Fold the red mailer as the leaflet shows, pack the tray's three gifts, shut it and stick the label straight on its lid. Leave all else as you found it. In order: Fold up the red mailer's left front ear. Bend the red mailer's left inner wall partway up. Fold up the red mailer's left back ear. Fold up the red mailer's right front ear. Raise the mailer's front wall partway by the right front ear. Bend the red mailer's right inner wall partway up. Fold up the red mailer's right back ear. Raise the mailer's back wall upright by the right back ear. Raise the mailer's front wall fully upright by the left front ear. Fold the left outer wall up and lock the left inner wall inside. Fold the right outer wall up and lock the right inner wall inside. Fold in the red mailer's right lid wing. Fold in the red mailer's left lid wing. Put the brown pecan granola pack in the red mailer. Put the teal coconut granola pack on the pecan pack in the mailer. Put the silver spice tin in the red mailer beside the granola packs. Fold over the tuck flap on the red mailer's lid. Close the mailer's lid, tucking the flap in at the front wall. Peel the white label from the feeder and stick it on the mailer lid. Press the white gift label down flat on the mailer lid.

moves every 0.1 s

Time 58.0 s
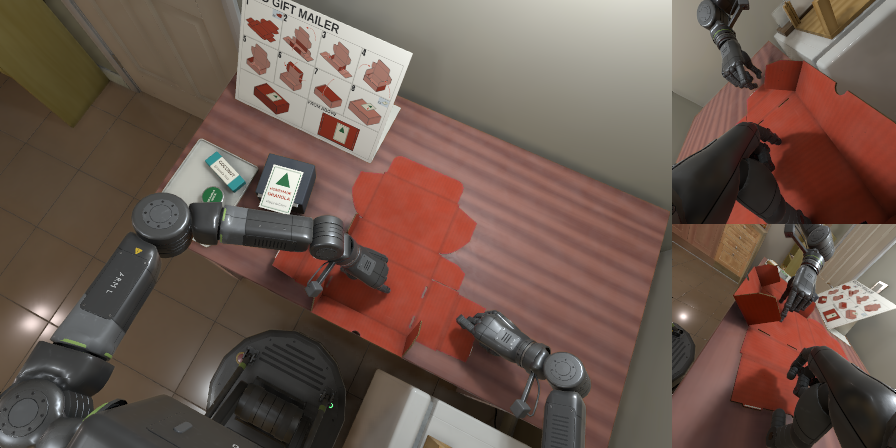C574 R574742254487598512427483566026t516518607i516576608m506543574r490540566l478539560e571679168 L514743286503600503410501545071t515513622i515396624m506457574r490460566l479461560e417677301

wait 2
Li501512503
R499500500
R498506501499500498500
R497513502498500497500e500501504 Lt500495501
R495513503498500498500e500501505
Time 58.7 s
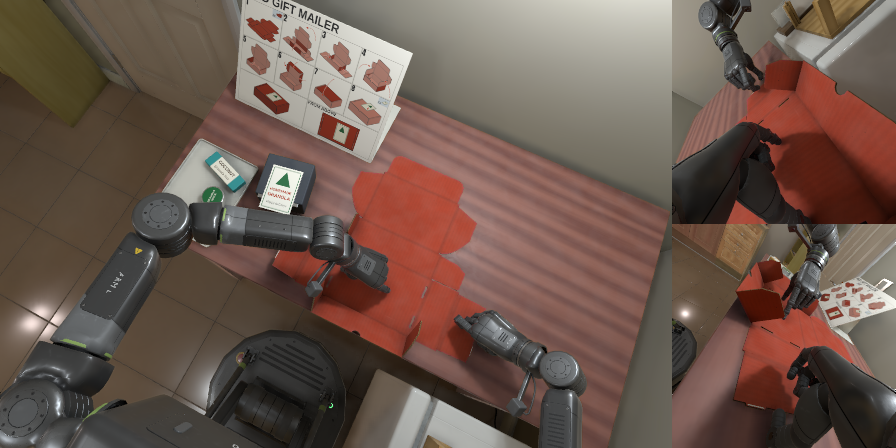C574 R574745254489599510427485566026t516518607i516576608m506543574r490540566l478539560e571679168 L514743286503600504410501545071t515513622i515396624m506457574r490460566l479461560e417677301

R496507503
R494502504 Lt500495501
R493501504
R494499503504500504500t500501500
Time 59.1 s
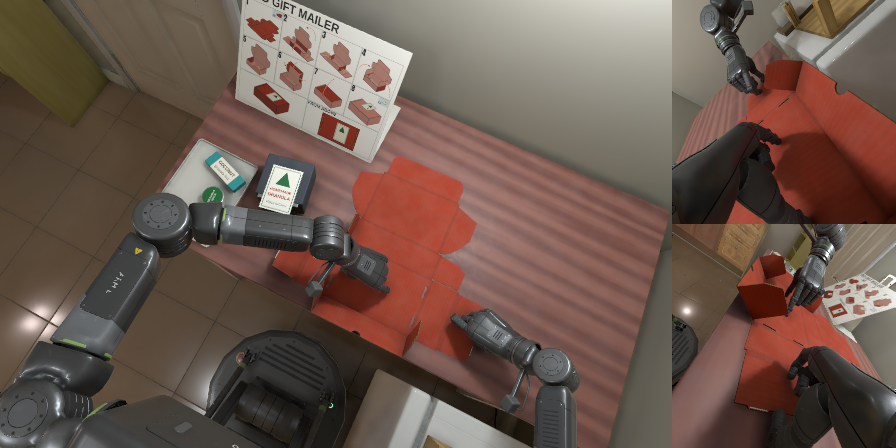C574 R573746255491599509427487567027t516517607i516576608m506543574r490540566l478539560e571679169 L515743286503600504410501545071t515513622i515397624m506457574r490460566l479461560e418677301

R495497503508500509500
R495495502510500512500
R495492502510500513500t501503499
R494487503508499510500t501504498
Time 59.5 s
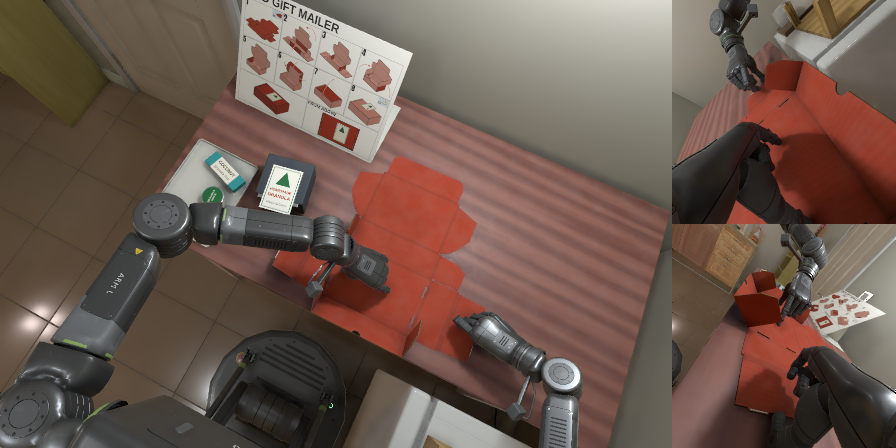C574 R572744255477595521430469564029t515516608i516576608m506543574r490540566l478539560e570681167 L515743286503600504411501545071t515513622i515397625m506457574r490460566l479461560e417677301

R492482505505499505500t502505498
R488479507501500501500
R483477509498500499500t502506497
R478479512495500496500
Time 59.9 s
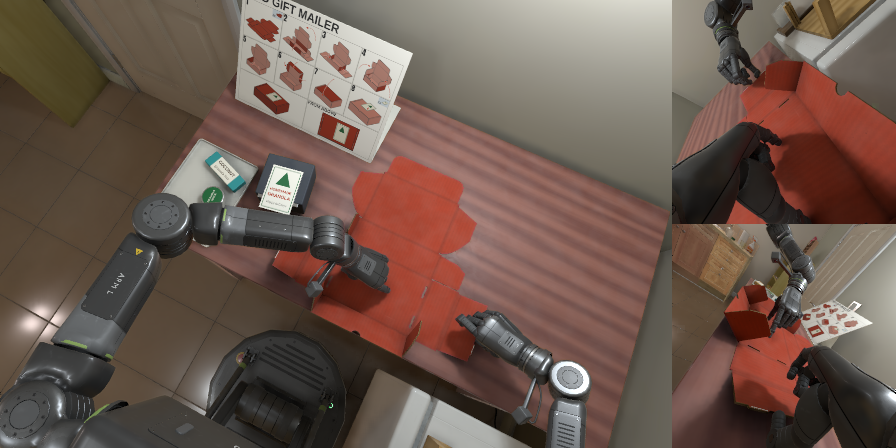C574 R570736256476594523430466563027t516517607i516576608m506543574r490540566l478539560e571679165 L515743286503600504411501545070t515513622i515398625m506457574r490460566l479461560e417677301

R473484514494500494500
R469489515494500494500t501503499 Li502511503
R469494515494500495500t501501500
R469500516495500496500t501499501e502497512
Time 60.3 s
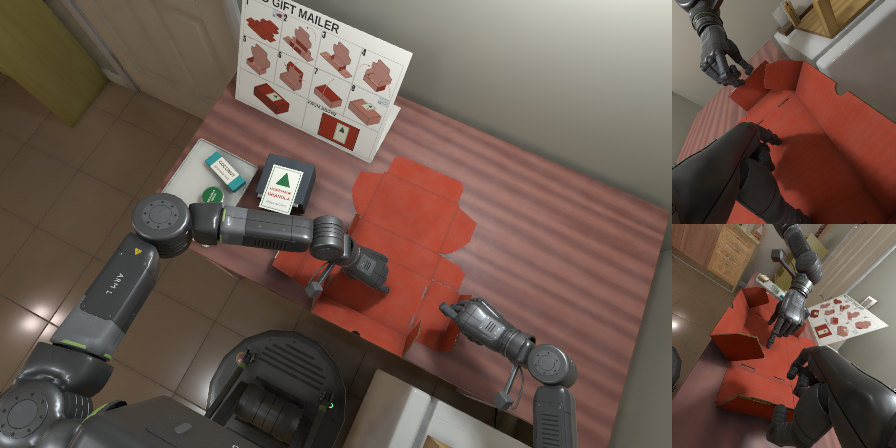C574 R560730261484598515428478566022t517522604i516576608m506543574r490540566l478539560e572676167 L514743286502600504410500544069t515511623i515397625m506457574r490460566l479461560e417677301

R471502515497500497500t500498501e501500512
R480494511498498498500t499497502
R491483508499496499500
R503477511500496500500t499498501 L496510500i501511502
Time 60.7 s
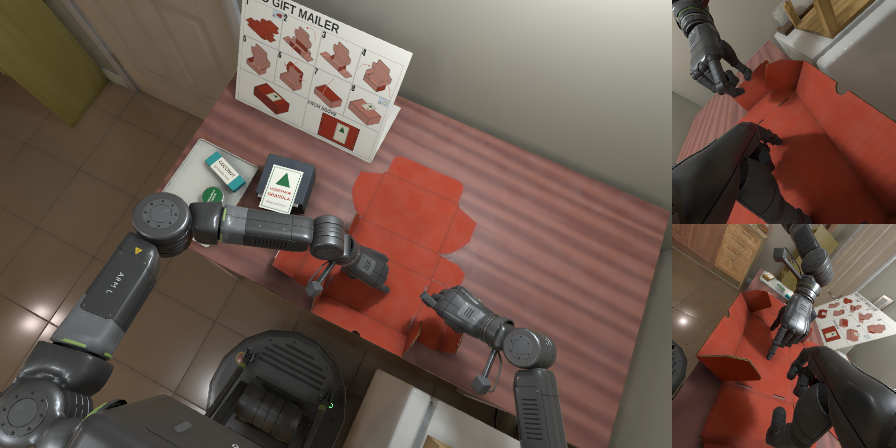C574 R552727266487599511425483564025t517520606i516576608m506543574r490540566l478539560e572675172 L515743286502600504410500544069t515511623i516397625m506457574r490460566l479461560e418677301

R512477517501496500500
R520485528500495500500
R525494538500494500500 Li501512503
R527505542500493500500
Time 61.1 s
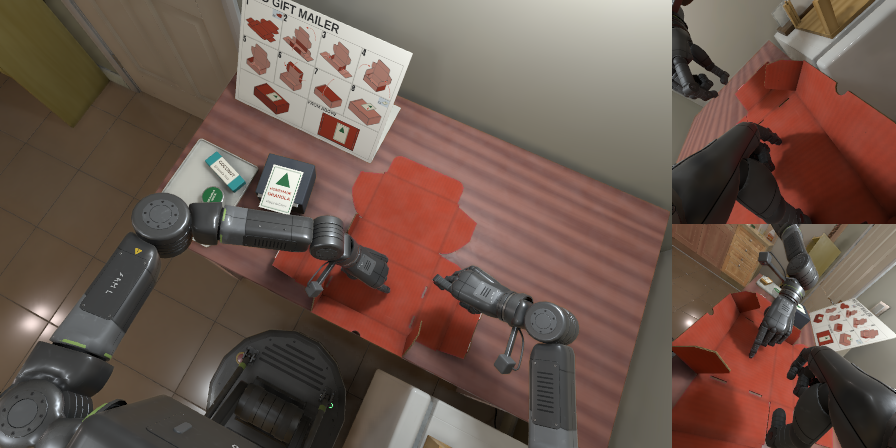C574 R560721276486598511421483559026t516518607i516576608m506543574r490540566l478539560e571677185 L515743286503600504410501544070t515512623i516397624m506457574r490460566l479461560e418677301

R527513540500493500500e485502560
R520528527500493499500
R513540513500493499500
R506543502500495499500 Li500512502
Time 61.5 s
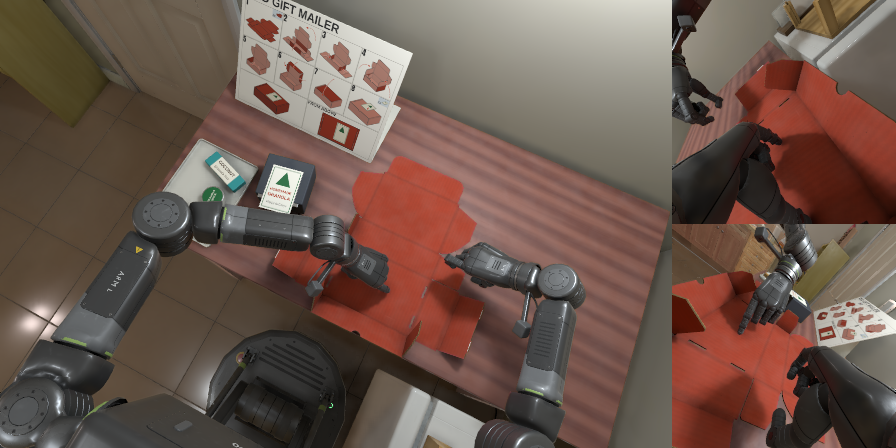C574 R569732288485598509415482550026t516518607i516576608m506543574r490540566l478539560e565680207 L515743286502600503410501544070t516512623i516397625m506457574r490460566l479461560e418677301

R503535498501497498500
R501520497501498498500
R500507498
hold
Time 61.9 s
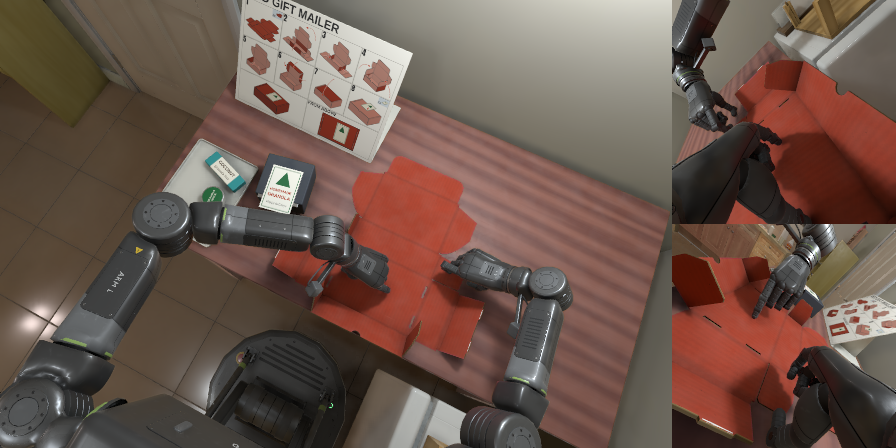C574 R570742287486599509413483547026t516518607i516576608m506543574r490540566l478539560e562684210 L515743286503600503411501545070t515512623i515397624m506457574r490460566l479461560e418677301

hold
hold
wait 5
R498506501499500498500
R497513501498500497500
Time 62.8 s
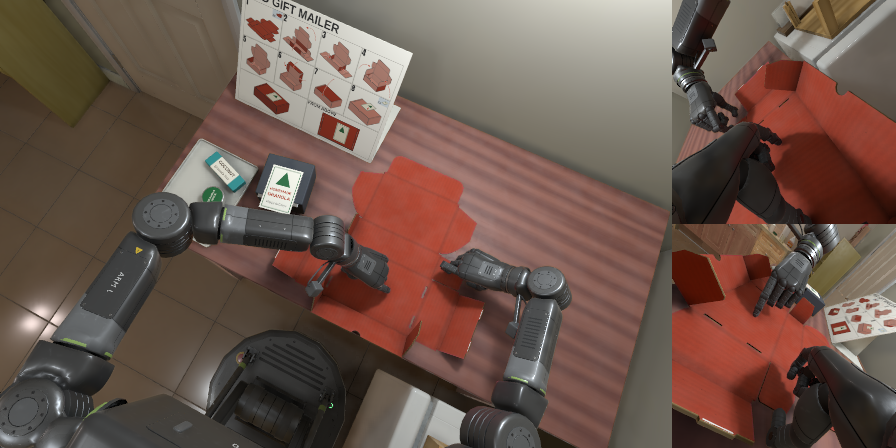C574 R570743287487599509413484547026t516518607i516576608m506543574r490540566l478539560e562684210 L515743286503600503411501545070t515512623i515397624m506457574r490460566l479461560e418677301

R495513502
R495506502
R494502502
R494500502500500501500
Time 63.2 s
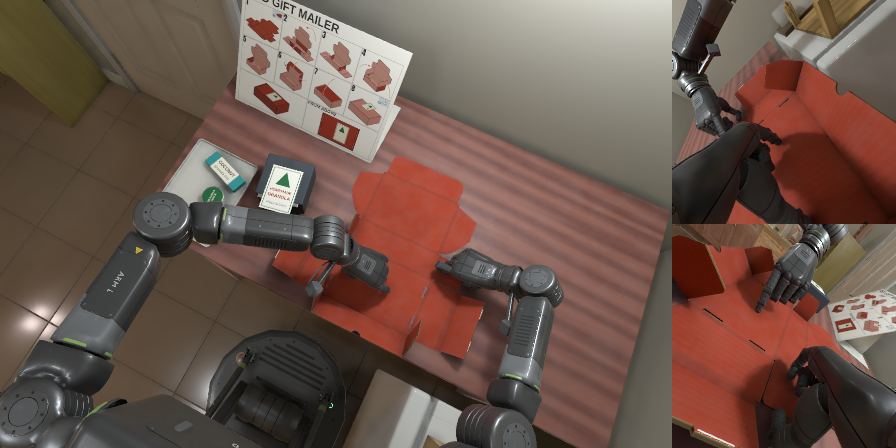C574 R568746288488599508413486547026t516518607i516576608m506543574r490540566l478539560e561685211 L515743286503600503411501545070t515512623i515397624m506457574r490460566l479461560e418677301

R495498502503501504500 Li500511503
R496497502507502507500
R497494502510502509500
R497491502510502510500t500502499
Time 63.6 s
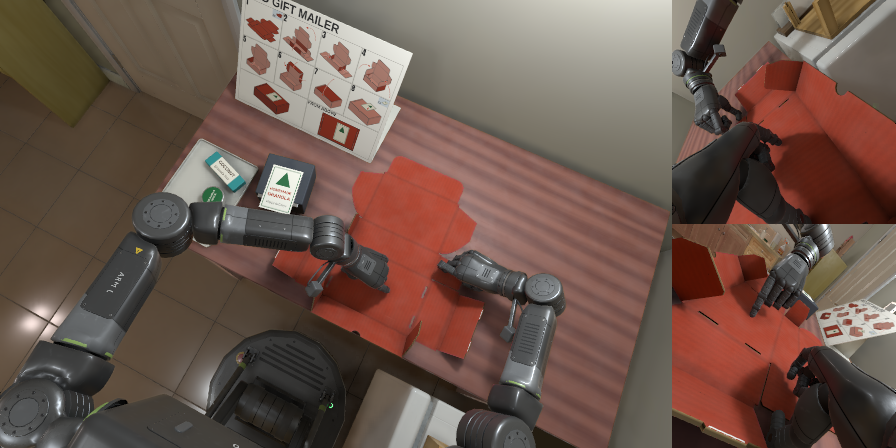C574 R568745288480596518416473548028t516516607i516576608m506543574r490540566l478539560e561687209 L515743286503600503411501545070t515512623i515398625m506457574r490460566l479461560e417677301

R495486503506501508500
R493481504502499506500t500503498
R488477506499497504500t500504498
R484476508496496502500
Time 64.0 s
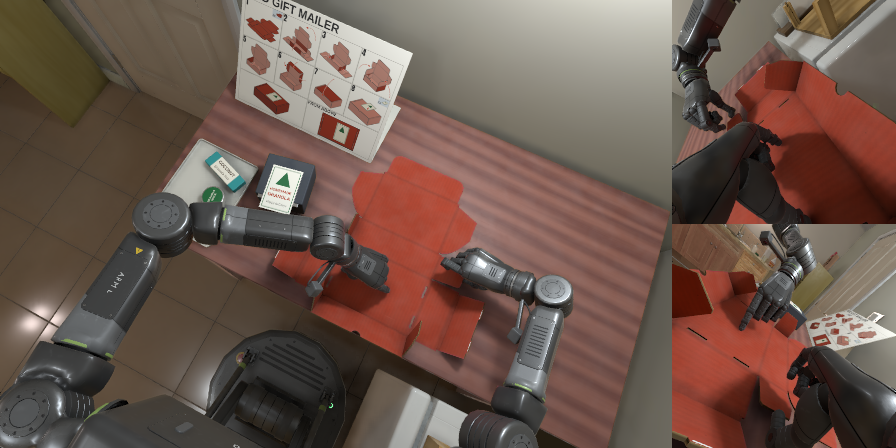C574 R566737289473594519418467547027t517517606i516576608m506543574r490540566l478539560e562687208 L515743286503600503411501545069t515512623i515398625m506457574r490460566l479461560e417677301

R479479511495496498500e502487506
R474484513494498494500t499503499
R470489515495499493500
R469494516496499494500 Li501511502
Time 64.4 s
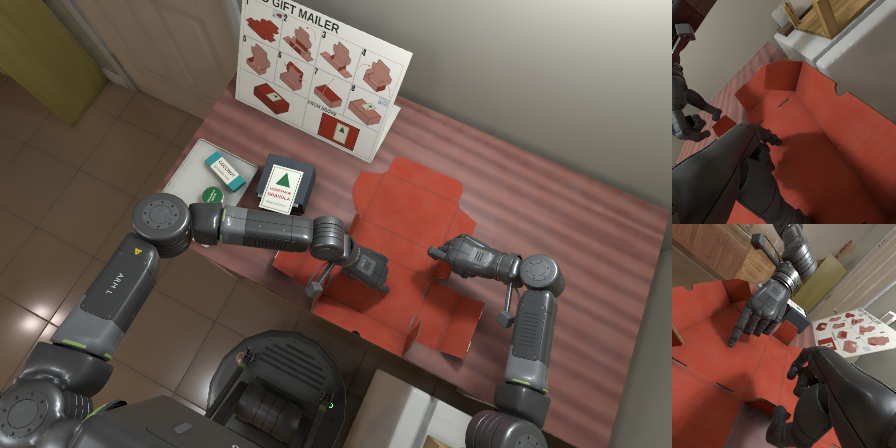C574 R559730293479597512415476547023t517521605i516576608m506543574r490540566l478539560e563682209 L515743285503600504411501545069t514512623i514398625m506457574r490460566l479461560e417677301

R469501517497499495500t498499501
R470507517497500496500 Lt502496501i502511503
R473514515497500495500t498497501
R475518513497500494500t499498501
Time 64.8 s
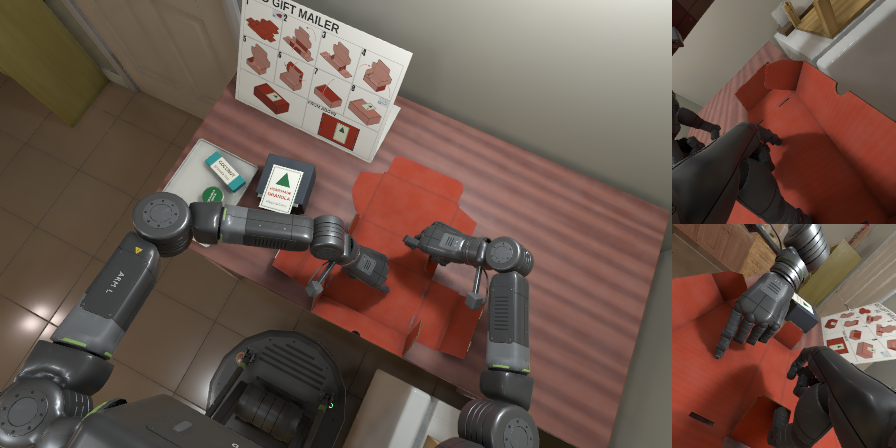C574 R547732300486599507413485547024t515520606i516576608m506543574r490540566l478539560e561682213 L515743286502600504410501545069t515511623i516397625m506457574r490460566l479461560e418677301

R481522510497500493500t500498501
R487524507496500492500i500497500e492502512
R493523504496500493500t501499500i500495500e493501510
R498518502497500494500t501500500 Lt500497500
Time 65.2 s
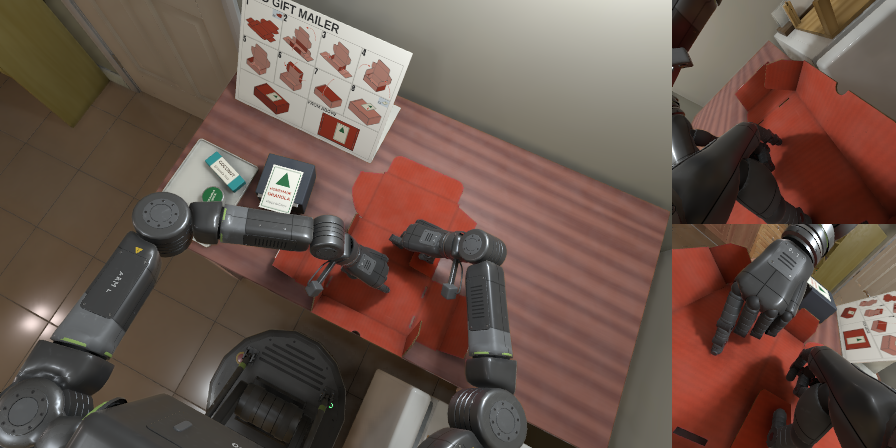C574 R542742303497600502412496548025t515518606i517573608m506543574r490540566l478539560e557684218 L515743286502600504410501545069t516511623i516398625m506457574r490460566l479461560e418677301

R502508501497499497500i501495500
R506497499496498500500i500495500 Li500511502
R511485496496499502500i500495500
R517480493496500502500i501495500
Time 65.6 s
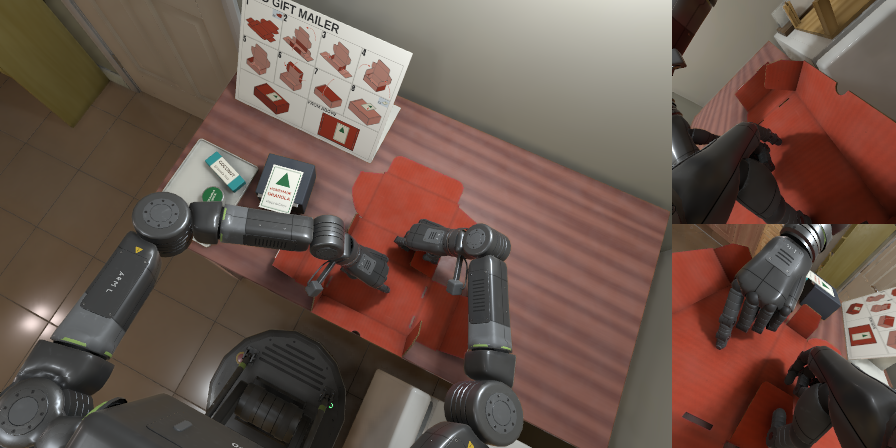C574 R545741302498600496411500546021t516518606i517566608m506543574r490540566l478539560e556682221 L515743286502600503411501545070t515512622i515397624m506457574r490460566l479461560e418677301

R522481489495500502500i501495500
R524486488494500502500i501495500
R526491491i500495500m500500501
R524496495498501499500i500495500
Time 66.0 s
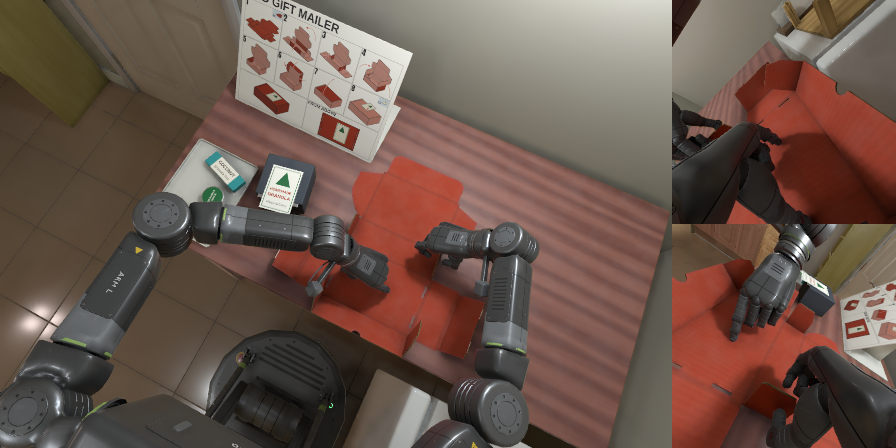C574 R555736297496599490412501547018t516518607i518560608m506543574r490540566l478539560e556678223 L515743286502600504411501545070t515512622i515397624m506457574r490460566l479461560e418677301

R515497498i500495500
R506498498500501499500i501495500
R502499499i501495500
Ri501495500
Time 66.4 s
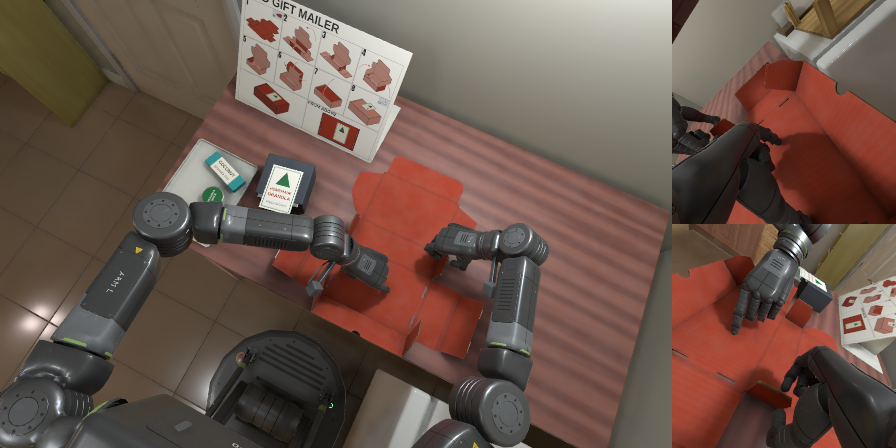C574 R559735297497599490412502548015t516518607i519554608m506543574r490540566l478539560e556677223 L515743286503600503411501545070t515512622i515398624m506457574r490460566l479461560e418677301

Rt500504499i500498498l501500499
Rt501513497i501492494m500500497r500500498l501501498
Rt501504500i500499500m500501500r499500500l501500500
Rt501504501m500500501r500500501l500500501 Lt500496501
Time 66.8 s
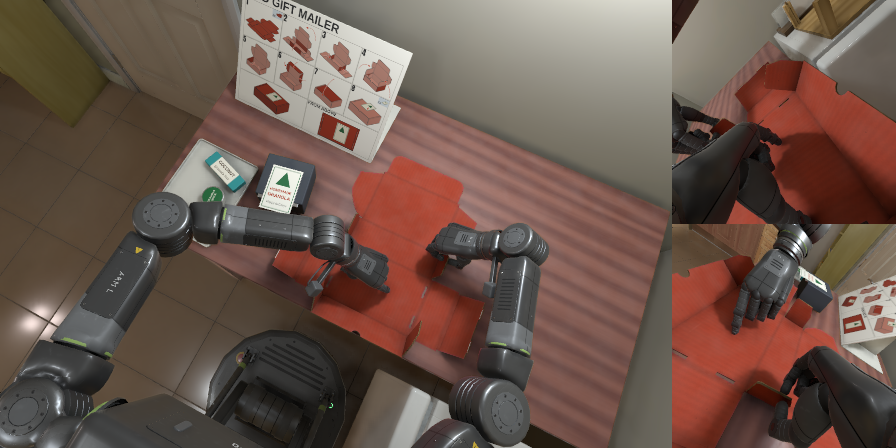C574 R559735297497599490412502548005t517526605i520550606m506544573r490540565l479539559e556677223 L515743286502600503411501545070t515512622i515398624m506457574r490460566l479461560e418677301

Rt501503502
hold
Rt500505500
Rt500506499
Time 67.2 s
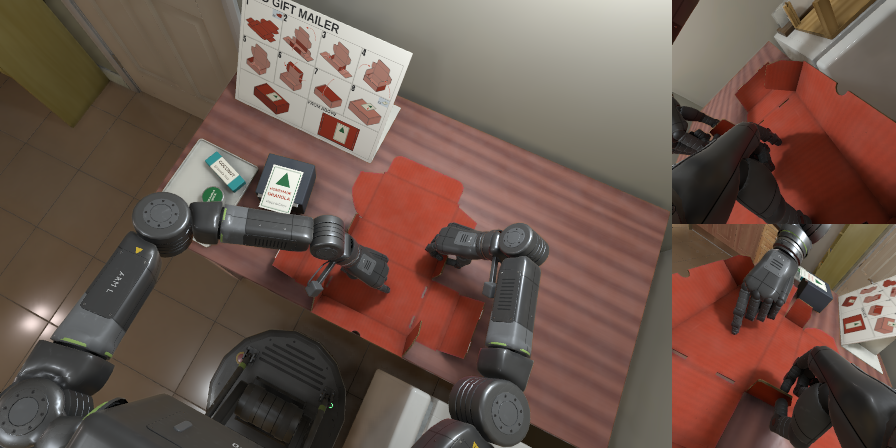C574 R559735297497599490412502548002t518530607i519551607m506543574r490540566l479539560e556677223 L515743286503600503411501545070t515512622i515398624m506457574r490460566l479461560e418677301

Rt500506499
Rt500505499
Rt500502500
Rt501508496i502492495m500500498r500500498l500500499
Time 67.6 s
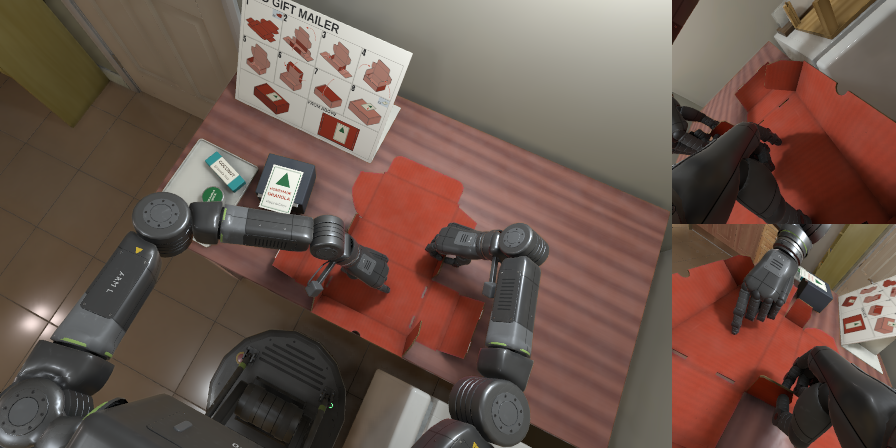C574 R559735297497599490412502548000t518536606i519551608m506543574r490540566l479539560e556677223 L515743286503600503411501545070t515512622i515398624m506457574r490460566l479461560e418677301

Rt502517489i503484488m500500497r500500497l500500497
Rt503522485i505480483m500500497l501500497
Ri505480483m500500497r500500497
Rt503523484i505479482m500500497r500500497l501501497
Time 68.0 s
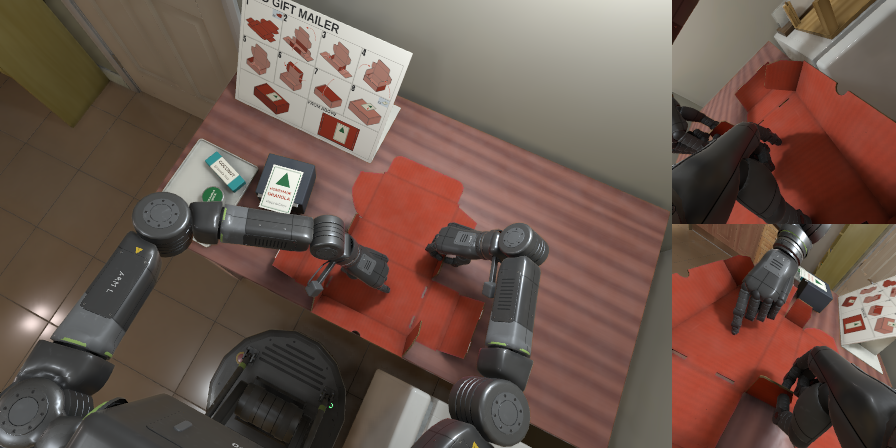C574 R558735297497599490412502548000t518537606i519551607m506543570r491540562l479539557e556677223 L515743286502600503411501545069t515512622i515398624m506457574r490460566l479461560e418677301

Rm500500497
Rm500500497r500500497l500500498
Rm500500497l500500498 Lt499496500
Rm500500497r499501497l500500498
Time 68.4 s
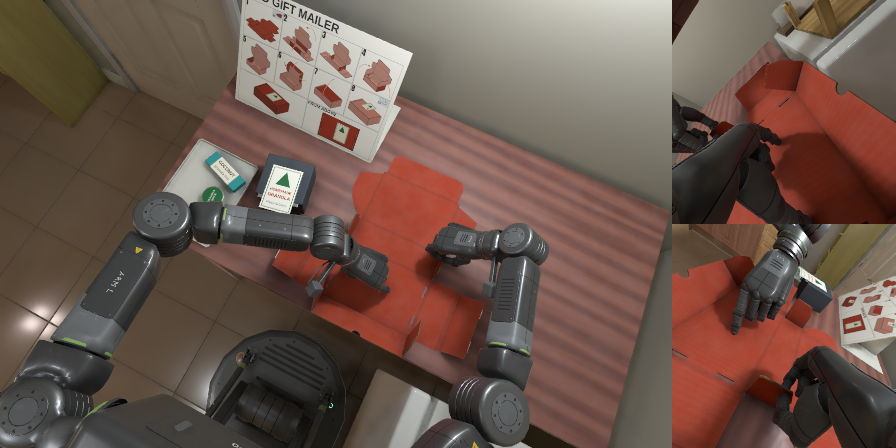C574 R558735297497599490412502548000t518537606i519551608m506544566r491540559l479540553e556677223 L515743286502600503411501545070t515512622i515398624m506457574r490460566l479461560e418677301

hold
Rm500501498l500501498
hold
Rm500501498r500501499l500501499
hold
hold
Rr500502499
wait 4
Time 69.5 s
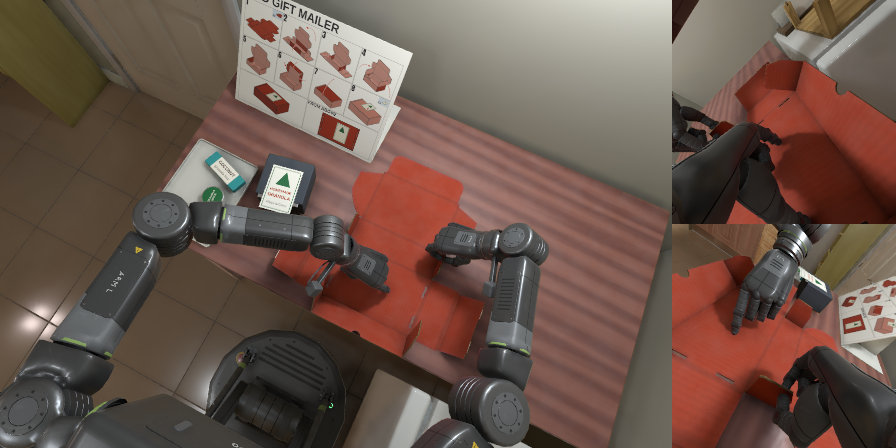C574 R558735297497599490412502548000t518537606i519551608m507545563r490543556l478541551e556677223 L515743286502600503410501545070t515512622i515397624m506457574r490460566l479461560e418677301

R499497495505498499500
R497494491510496497500
R496493488514497494500e525501459
R494493488516499492500
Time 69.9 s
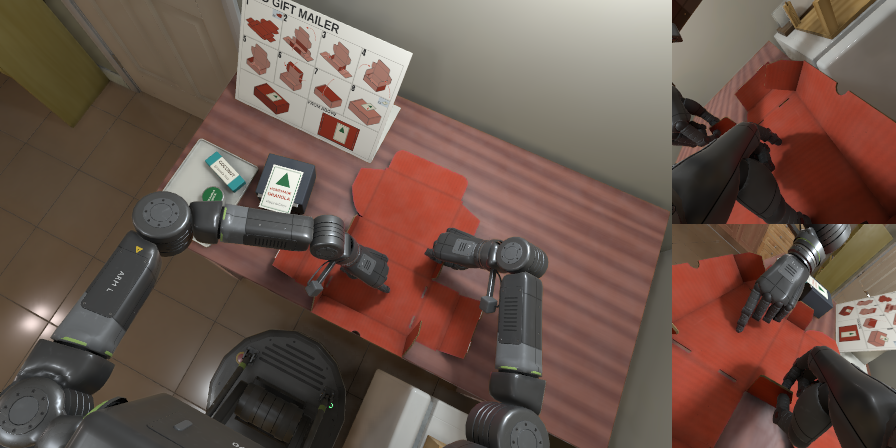C574 R558733295503600505411501545000t518537606i519551608m507545563r490543556l478541551e563678213 L515743286502600503410501545070t515512622i515397624m506457574r490460566l479461560e418677301

R493494487518500492500
R493495486518500492500
R493496485518500491500
R492497485519499491500
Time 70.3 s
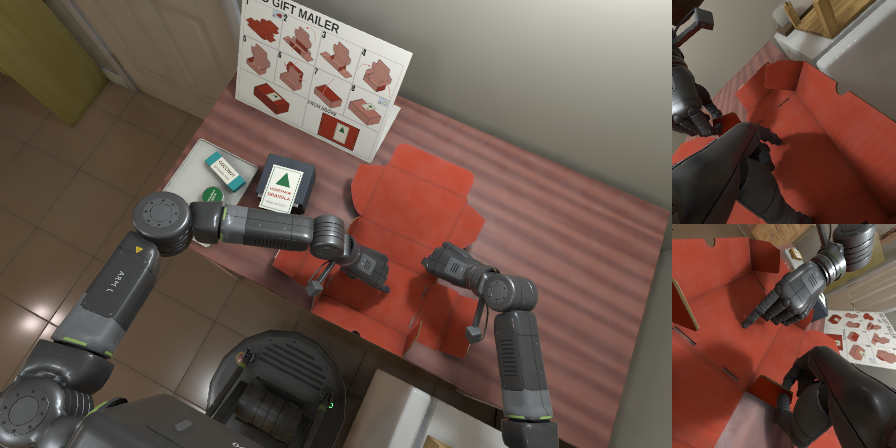C574 R556731292514595527411500545000t518537606i519551608m507545563r490543556l478541551e569679194 L515743286502600503411501545070t515512622i515397624m506457574r490460566l479461560e418677301

R492498486518499491500
R493500486518500491500
R493501486518500491500 Lt500496501
R492502485518500492500
